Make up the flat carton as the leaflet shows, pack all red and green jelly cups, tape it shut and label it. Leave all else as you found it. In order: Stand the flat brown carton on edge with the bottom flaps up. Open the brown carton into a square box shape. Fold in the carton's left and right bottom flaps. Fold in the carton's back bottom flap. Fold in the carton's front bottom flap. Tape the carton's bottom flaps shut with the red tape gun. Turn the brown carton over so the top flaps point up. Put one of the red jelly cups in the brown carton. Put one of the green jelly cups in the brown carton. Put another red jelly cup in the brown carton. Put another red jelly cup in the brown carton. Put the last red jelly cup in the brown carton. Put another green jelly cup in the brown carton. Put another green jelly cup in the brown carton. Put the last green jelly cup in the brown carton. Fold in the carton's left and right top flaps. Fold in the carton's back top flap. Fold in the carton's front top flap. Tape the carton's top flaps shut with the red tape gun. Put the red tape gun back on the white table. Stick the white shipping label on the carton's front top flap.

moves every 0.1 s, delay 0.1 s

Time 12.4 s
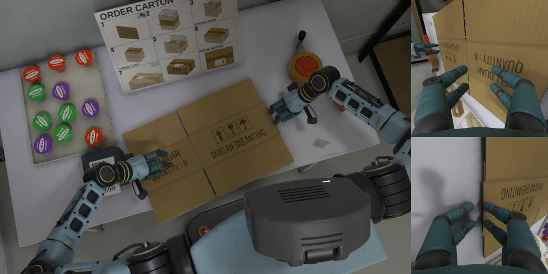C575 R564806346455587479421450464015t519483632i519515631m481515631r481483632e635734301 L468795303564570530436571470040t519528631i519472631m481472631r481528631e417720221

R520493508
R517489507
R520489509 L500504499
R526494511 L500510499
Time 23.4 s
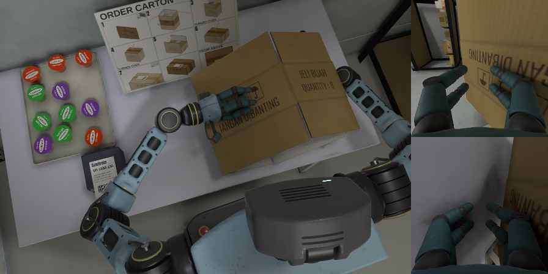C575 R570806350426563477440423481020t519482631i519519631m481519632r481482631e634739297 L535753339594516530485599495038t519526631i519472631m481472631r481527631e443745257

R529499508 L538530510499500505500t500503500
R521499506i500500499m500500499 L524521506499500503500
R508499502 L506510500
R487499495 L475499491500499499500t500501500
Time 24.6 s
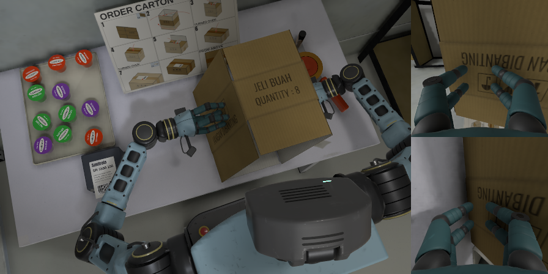C575 R565793349412539472463408488020t519482631i519518631m481519631r481482631e632741296 L510765331595510530491599497040t519528631i519472631m481472631r481529631e438747241

R482462493490500531500m500499500 L454542484503500491500e509508490
R480470492491500530500 L462543487503500492500
R482478493493500524500 L475533491
R486482495 L492513496501500498500
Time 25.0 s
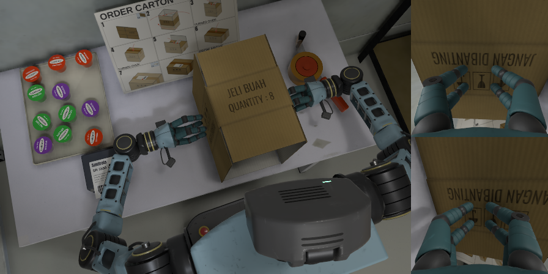C575 R559782346405506470494400498020t519482631i519518631m481518631r481482631e626746295 L496779326595501531499600499040t519528631i519472631m481472631r481529631e441749239

R490481496498500506500 L504495500
R493481496 L511484503
R494483496 L512483503
R495488497 L509487503
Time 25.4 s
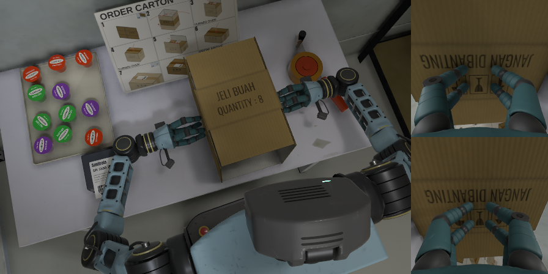C575 R556776345405501470499400500020t519482631i519518631m481518631r481482631e626746294 L499776327595500531500600500039t519528631i519472631m481472631r481529631e441749238

R496492498 L507492501
R497496499 L504495501
R496497498m500501500 L504497500i500499501
Rr500501500 L504498500
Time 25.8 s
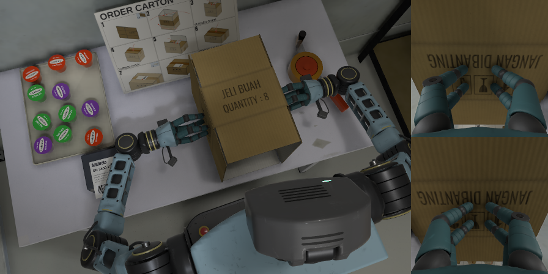C575 R556774346405501470499400500020t519482631i519518631m481517631r481481631e627746293 L500774328595500531500600500039t519528631i519473631m481472631r481529631e441749238

Lr500499500
Ri500500501m500501501
Lm500499501
hold
R496498497e501499502 L504498500
R495493497m500502501 L504493500i500498501
R495484497497500499500i500501501 L504485500497500499500
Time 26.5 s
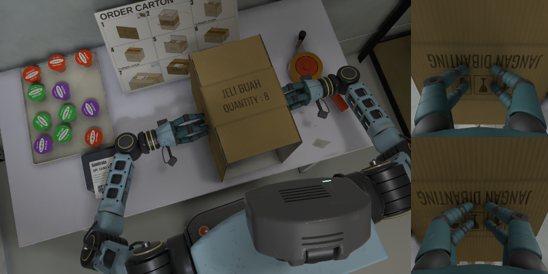C575 R556773346405500470500400500020t519482631i519518631m481517631r481481631e628745293 L500774328595500531500600500039t519528631i519472631m481472631r481528631e441749238

R494471497486500496500 L502471500486500495500
R492461496475500492500t500501500m500503501r500502500 L500461500475500492500e480485499
R489458495467500490500 L497458499467501489500t500501501e476481499
R486463493464501489500 L494463497465501489500e477480500
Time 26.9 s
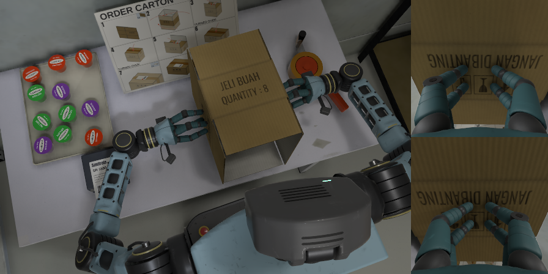C575 R555762345405501470492403523019t519482631i519517631m481517631r481482631e633741293 L498762328595500530507597477039t519528631i519472631m481472631r481528631e435745237

R483471492464501489500i500502501 L492471496464501489500e481482500
R482479490464501489500m500504501 L490479495464501489500e484483499
R481487489464501490500 L489487494464501488500e486485500
R481495488464502490500i500502501 L489495494464502489500t500501500e490490500
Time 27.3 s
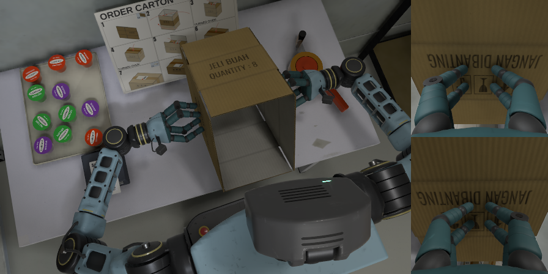C575 R551755344404501471482420557019t519482631i519518631m481518631r481482631e638736293 L494755326596500529517580443039t519528631i519472631m481472631r481528631e428738236

R481503488464502490500t500499500 L489503494464502489500e497497499
R482511488464501489500 L490511494463502489500i500497501
R483520489463501489500e492508499 L491519494463501490500e505506500
R485528490463501490500e489512499 L493527494463501490500e508508502
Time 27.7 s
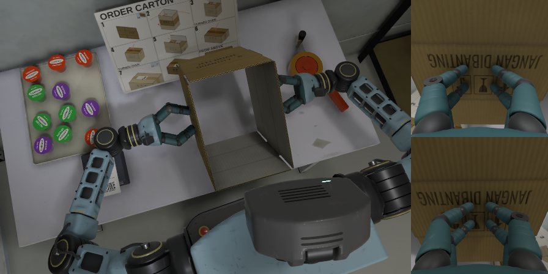C575 R545757340404500473475458587020t519482631i519518631m481518631r481483631e639736294 L489757324596500528525541413039t518528631i519472631m481472631r481528631e427737235

R488536492464501490500r500499500 L496536495463501490500e510510506
R491538494467500491500 L499538497467501491500e510509510
R493532496478500493500 L502532498478501494500e509508510
R495521497 L504521499
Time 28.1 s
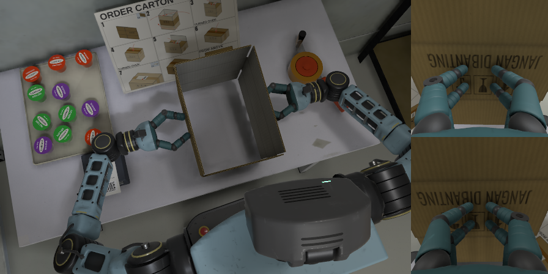C575 R543769339404500474474497596020t518482631i519518631m481518631r481483631e634740294 L486769323596499527527503404040t518528631i519472631m481472631r481528631e430740237

R496510496 L505511499
R496504496m500502501r500498501
hold
hold
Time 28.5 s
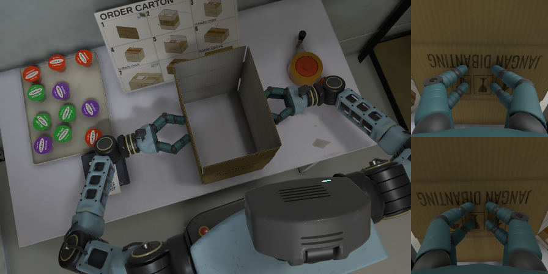C575 R543772339403500474474500597020t519482631i519518631m481518631r481483631e634740294 L486772323596499527527500404040t519527631i519472631m481471631r481528631e431741238

R500500499 L500499498t500502500
R505500500 L496499497m500501500
R510499501r500497501 L491499496e501502498
R514499502m500499500r500499500 L487500496t500499500i500500499e502502497
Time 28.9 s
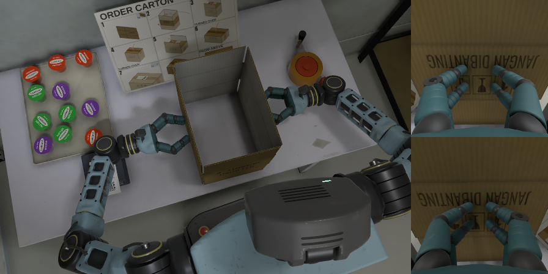C575 R544772339404500474474500596021t519482631i519519632m481520632r481481631e634740294 L485772323596500527527500404043t519529631i519470632m481472631r481528631e431741238

R512500502i500499499 L488500496t500499500i500502499e501502497
R509500502m500498499r500501499 L491500497
L495500497
Rr500501500
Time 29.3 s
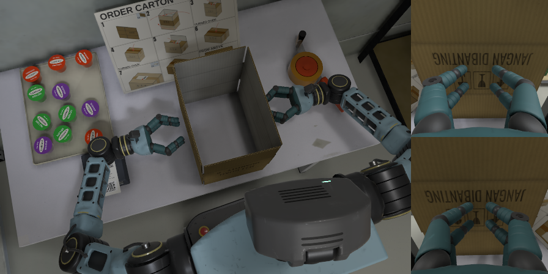C575 R548772340404500474474500596020t519482631i519518631m481518631r481482631e635739294 L481772322596500526526500404041t519528631i519472631m481472631r481528631e431742237

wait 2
L500499499
R500496499e499496501 L500496499e501496501
R500489499e499490501 L500489499e501489501
R500480499e499481500 L500481499e501481501
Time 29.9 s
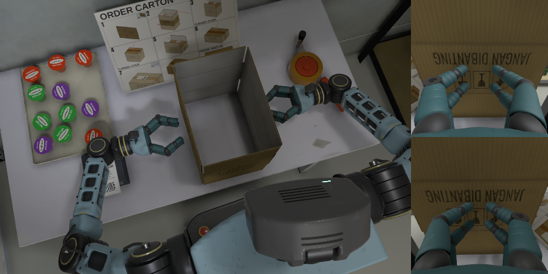C575 R548771340404500473473500596020t519482631i519518631m481518631r481482631e635738294 L481771322596500526526500404041t519528631i519472631m481472631r481528631e431740237

R501473499e500475500 L500473499e500475500
R501467499e502471500 L500467499e498472499
R500468499e502472500 L501468499e498472499
R500471499e500474501 L501471499e499474500
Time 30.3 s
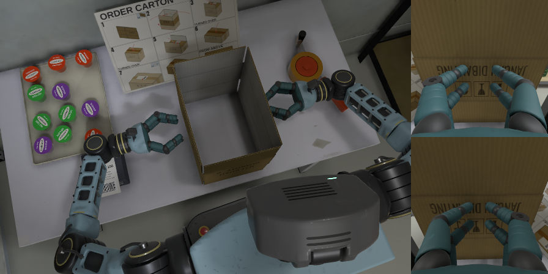C575 R548762340404501473473500596020t519482631i519518631m481518631r481482631e636729294 L481762322596500527527500404041t519528631i519472631m481472631r481528631e431731236

R500474499e499475501 L500474499e500475501
R500475499e499475501 L500474499e501475501
R500474499e499475500 L500474499e501474501
R500473499e499474500 L500473499e501474501
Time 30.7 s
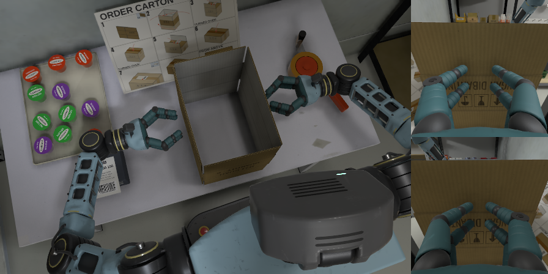C575 R548753340404501473473500596020t519482631i519518631m481518631r481482631e636720294 L481753322596500526526500404041t519528631i519472631m481472631r481528631e431722236

R500473499e499474500 L500474499e501474501
R500474498e499474501 L500474499e501474501
R500477499e497476501 L500477499e501475502
R500483499e496480501 L500483499e502479503
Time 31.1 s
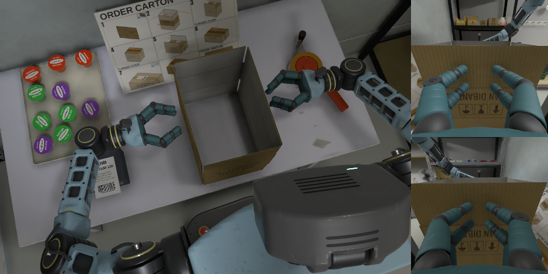C575 R548743340404501473473500596020t519482631i519518631m481518631r481482631e636711294 L481743322596500526526500404041t519528631i519472631m481472631r481528631e431713236

hold
hold
hold
hold
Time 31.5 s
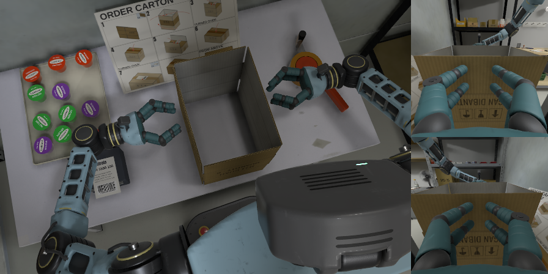C575 R548741340404500473473500596020t519482631i519518631m481518631r481482631e635708294 L481741322596500526526500404041t519528631i519472631m481472631r481528631e431710237

R501479505505500491500t500505500i500495500m500495500r500505500 L498483495496499511500t500508500i500492500m500492500r500509500
R500461512510499481500 L498468490492498523500t500520500i500480500m500480500r500521500
R495450518514498474500 L499457484489498531500t500531500i500469500m500468500r500532500
R488455520514498472500t500506498i500490497m500490497r500511496 L503458481488497533500t500527500i500471500m500471500r500529500
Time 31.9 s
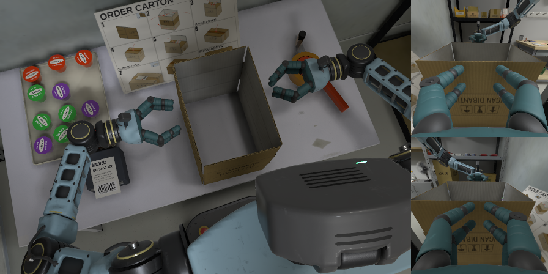C575 R547731344406519473472496596012t519486631i519514631m481514631r481486631e641699298 L481733319594522527528499404073t519546632i519457632m481457632r481544632e423700231

R478465525514498472500t500501500i500499500m500499500r500501500 L510465480488497533500t500517499m500480499
R469474530514498472500 L518474478488497534500
R461483533514498472500 L526483476488497534500
R456490534514498472500 L533489473488497534500t500501500
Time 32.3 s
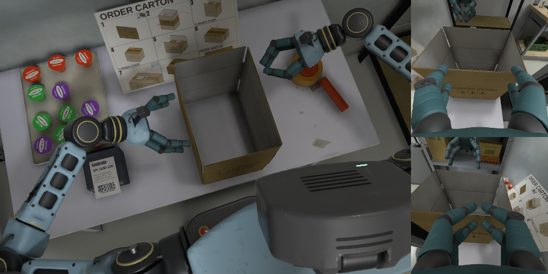C575 R538723353419553476466491594008t519488631i519512631m481512631r481488631e636693311 L486725312576560524532497405109t519562631i519437631m481438631r481563631e414684229

R454496534514497471500 L537493471488496533500
R453501533514496471500 L538495472489495533500
R452507532513495470500 L538497476489495534500
R452513531512495471500 L538500482489495534500
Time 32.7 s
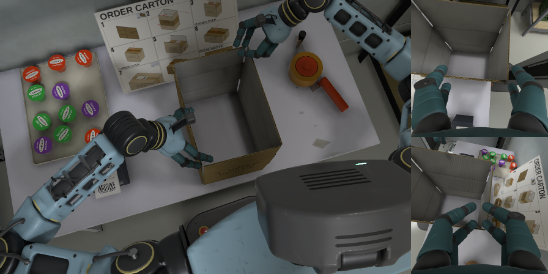C575 R523723366443580483458489590009t519487631i519513631m481512631r481487631e613690327 L498724302545588516537498407110t519563631i519437631m481437631r481563631e417687243

R453516530512495471500 L539504492490495533500
R457516527512496473500 L538508500491495531500e557504590
R469511518509497480500 L528507502494497523500e545492566
R483506507506498489500 L516503501e525487537
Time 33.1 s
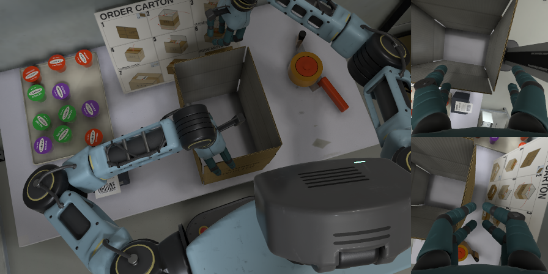C575 R508729377473596492450493586009t519487631i519513631m481512631r481487631e586682334 L510727302508599507543503410110t519563631i519437631m481437631r481563631e434691273

L506500498499500505500
hold
R500500497500500499500
hold
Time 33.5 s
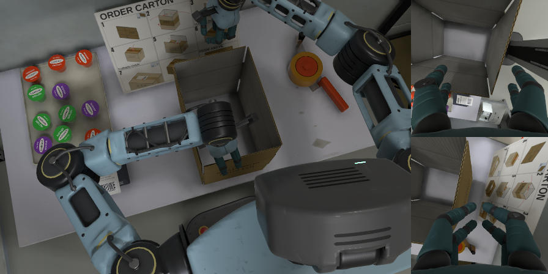C575 R507729376475597494450492586009t519487631i519513631m481512631r481487631e583682334 L511726301506600507543504410110t519563631i519437631m481437631r481563631e436689277

hold
hold
hold
hold
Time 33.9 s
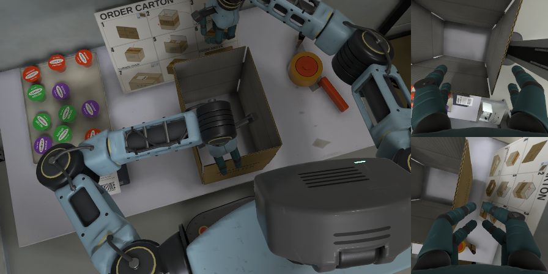C575 R507729377476597494450493586009t519487631i519513631m481512631r481487631e582681334 L511726301506600506542503410110t519563631i519437631m481437631r481563631e436689277

hold
R501500498 L501500498
hold
hold
R500499498
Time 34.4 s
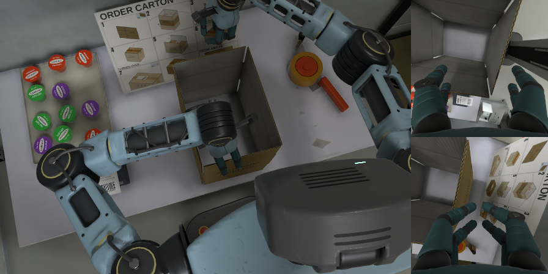C575 R507729376476597494450493586009t519487631i519513631m481512631r481487631e582682334 L511727301506600506543503410110t519563631i519437631m481437631r481563631e436689277

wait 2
R500504498500499500500 L501504499501499499500
R499511498 L502509500501498499500
R499522497500498500500 L501519501501498500500
R500527494 L499525504502499501500
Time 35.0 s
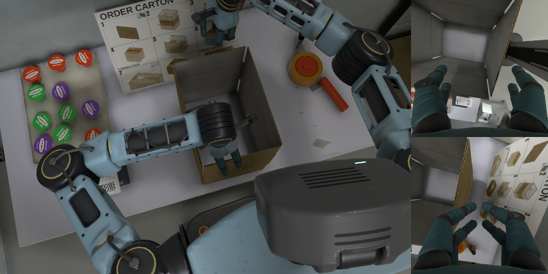C575 R507732376476597493449493586009t519487631i519513631m481512631r481487631e582683334 L511728301507600507544504410110t519563631i519437631m481437631r481563631e436690276

R505520481499499500500e510510498 L496520513504500502500
R510510468497500499500e521509499 L494509522507500503500
R513504459496501498500 L492501528509500504500
R514508458495501497500 L492500529510501505500
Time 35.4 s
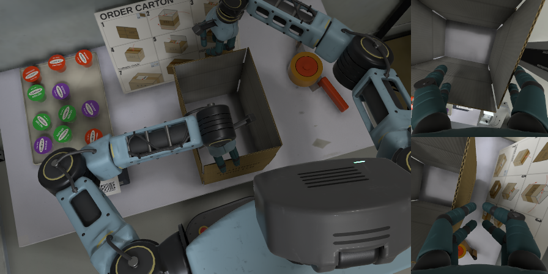C575 R508738370477597491448495585008t519488631i519513631m481512631r481487631e588686333 L510734307504599512544509411111t519564631i519437631m481437631r481563631e436690276

R513512462496501498500t500498501 L492504529510501506500
R511517468497501499500t500497501 L492508528510501507500t500495502
R508520477499501499500t500496501 L493514526507500506500t500494502
R506521484t500495501 L493518523503500504500t500493502
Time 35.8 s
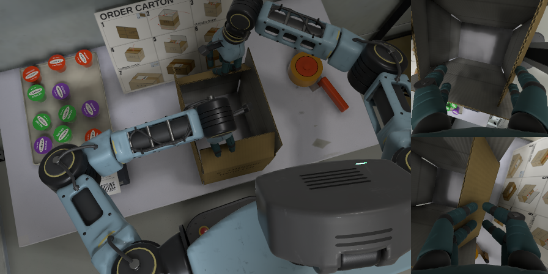C575 R513742357478597488450499586006t519490630i519513631m481512631r481488631e594691331 L507736317498597522542521412112t519567630i519437631m481437631r481564631e438690277

R504520490 L494524521496500501500t500493503
R502517494t500495501r500496501 L494528518490500498500t500492503r500498501
R501512497t500496501 L496531515485500496500
Rt500498501r500494502 L496531512484500496500t500492502r500498500e511505505
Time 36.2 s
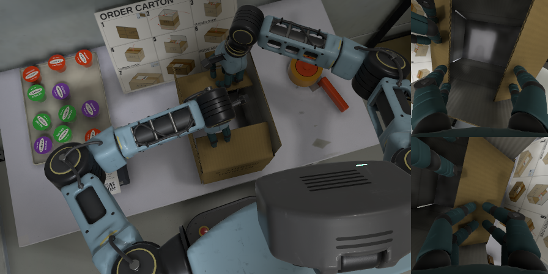C575 R514749354479597488450500586012t519485631i519513631m481512631r481490629e595693330 L505745324498599514541513410112t519565631i519437631m481437631r481564631e440692278

R500503501t500501500 L497527508487499497500r500498500
R501495502500500502500t500503499r500494502 L499522505492500498500r500498500
R505471506503497506500t500503499r500499500 L499516504496500498500
R511447510507494512500t500502500r500501500 L499511504
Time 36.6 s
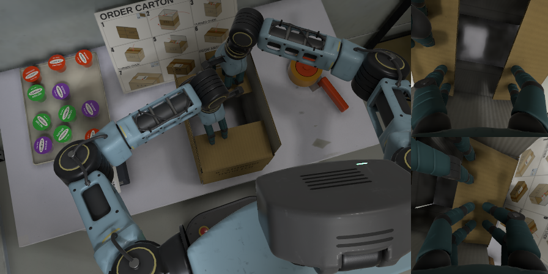C575 R514748354478597488450499586011t519486631i519513631m481512631r481485631e597693330 L504753326500600501542501409109t519562631i519437631m481437631r481563631e443693280

R516433512510490516500 L499508504
R521434511511488520500 L499506502t500497501
R528449502514484525500e561489485 L500505501m500497499r500498501
R535467492517481531500e577493468 Lt499499501
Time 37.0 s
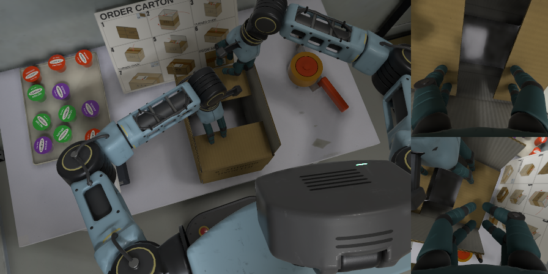C575 R519727358461592495442479579009t519487631i519513631m481512631r481486631e613688329 L504755327501600501542500409107t519560632i519437631m481439632r481563631e444694280

R542483481520478536500
R545492476522476539500 Lt500499501m500496499
R542497471522476539500 Lt500499500
R537500469522477538500 Lm500496499
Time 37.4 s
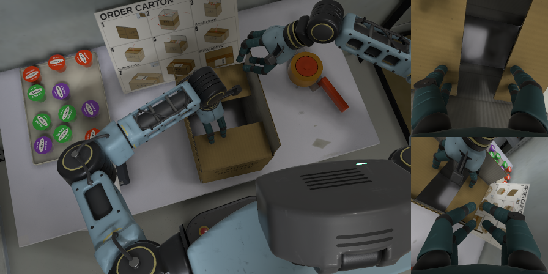C575 R532721352427568499442439554009t519487631i519513631m481512631r481487631e641684311 L504755327502600501542500409108t518561632i519437631m481438631r481564631e444694280

R528503464522478537500 Lt501500500m500497499
R520507458522478538500 Lt500501500r500497501
R514508453523478539500e506534461 Lm500498499
R510508450522478540500e492560455 Lt500501500
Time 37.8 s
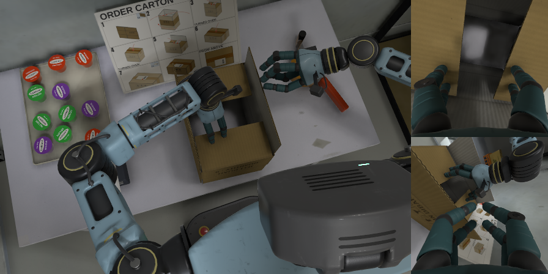C575 R541722336405527486471406517009t519487631i519513631m481513631r481487631e650683297 L504755328502600501542500409109t518562632i519437631m481436631r481564631e444694280

R508507461517484531500e487558459 Lm500499499
R505505476510491518500e487540472 L499502498
R502502490504496507500 Lt500501499
R500501497 Lm500500499
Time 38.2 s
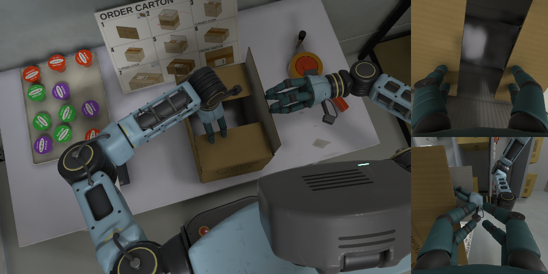C575 R544723326403504475496400499009t519487631i519513631m481513631r481487631e646698286 L504755328502600501542500409109t518562632i519437631m481436630r481564631e444694280

Lt500502499
Lm500501500
Lm500500501r500496502
hold
hold
